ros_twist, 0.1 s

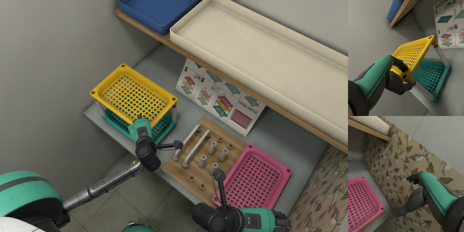R 420 -168 323, 30 -19 -94, 56 -76 33, 96, tips 15 -12 123, 21 106 124, 4 106 125, -13 107 122, -28 104 102. L 419 316 208, 17 33 -93, -48 -79 -37, 33, tips 15 -23 124, 23 -69 126, 7 -75 125, -10 -43 56, -22 -42 51. Camera 170 -72 1094, 36 34 -87, 68 -73 0

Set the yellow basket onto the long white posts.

right_twist: {linear: {x: 0.000, y: 0.000, z: 0.000}, angular: {x: 0.00, y: 0.00, z: 0.00}}
right_gripper: {position: 0.096}
right_thumb: {thumb_x: 0.000, thumb_y: 0.000, thumb_z: 0.000}
right_index: {index_x: 0.000, index_y: 0.000, index_z: 0.000}
right_middle: {middle_x: 0.000, middle_y: 0.000, middle_z: 0.000}
right_ring: {ring_x: 0.000, ring_y: 0.000, ring_z: 0.000}
right_little: {little_x: 0.000, little_y: 0.000, little_z: 0.000}
left_twist: {linear: {x: -0.002, y: 0.001, z: -0.027}, angular: {x: 0.00, y: 0.00, z: 0.00}}
left_gripper: {position: 0.019}
left_thumb: {thumb_x: 0.000, thumb_y: 0.000, thumb_z: 0.000}
left_index: {index_x: 0.000, index_y: 0.000, index_z: 0.000}
left_middle: {middle_x: 0.000, middle_y: 0.000, middle_z: 0.000}
left_ring: {ring_x: 0.000, ring_y: 0.000, ring_z: 0.000}
left_little: {little_x: 0.000, little_y: 0.000, little_z: 0.000}
